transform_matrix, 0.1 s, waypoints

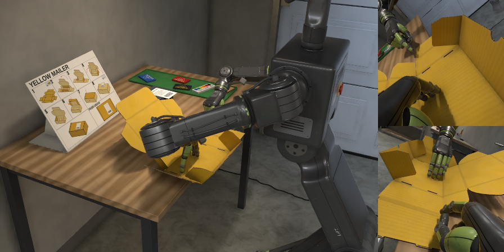R 417 -292 820, -21 25 -95, 27 95 19, 0, tips 33 78 94, 29 110 121, 6 40 64, -10 38 58, -22 38 54. L 387 31 815, 0 -3 -100, -2 100 -3, 96, tips 16 11 122, 21 -105 125, 4 -107 125, -13 -107 122, -28 -103 103. Base. Camera -176 1158 1655, 39 -78 -48, -89 -45 1
right matrix: -0.942 0.265 -0.207 0.417 0.211 0.945 0.250 -0.292 0.262 0.191 -0.946 0.820; gripper: 0.000; thumb: 0.033 0.078 0.094; index: 0.029 0.110 0.121; middle: 0.006 0.040 0.064; ring: -0.010 0.038 0.058; little: -0.022 0.038 0.054
left matrix: -1.000 -0.021 0.004 0.387 -0.021 0.999 -0.029 0.031 -0.004 -0.029 -1.000 0.815; gripper: 0.096; thumb: 0.016 0.011 0.122; index: 0.021 -0.105 0.125; middle: 0.004 -0.107 0.125; ring: -0.013 -0.107 0.122; little: -0.028 -0.103 0.103
base: 0.000 0.000 0.000

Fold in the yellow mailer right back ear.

right matrix: -0.935 0.243 -0.259 0.471 0.191 0.959 0.211 -0.279 0.300 0.148 -0.943 0.813; thumb: 0.033 0.078 0.095; index: 0.029 0.109 0.122; middle: 0.005 0.040 0.064; ring: -0.010 0.037 0.059; little: -0.022 0.038 0.056
left matrix: -1.000 -0.020 -0.006 0.385 -0.020 1.000 -0.011 0.033 0.006 -0.011 -1.000 0.806; gripper: 0.086; thumb: 0.014 0.006 0.124; index: 0.021 -0.105 0.124; middle: 0.004 -0.102 0.127; little: -0.028 -0.104 0.102
base: 0.001 0.000 -0.001
